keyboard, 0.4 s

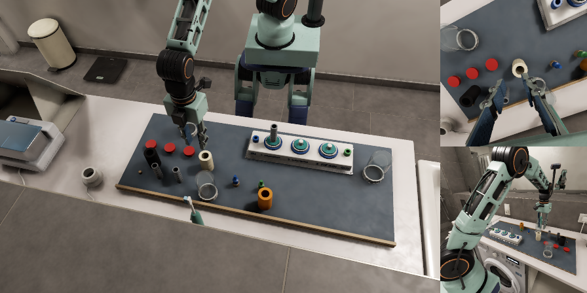R -144 756 567, 0 100 0, 92 -1 -40, 36. Base. Camera 914, -8 81 58, 100 9 0

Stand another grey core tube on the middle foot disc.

> a87 f13 s19 q10
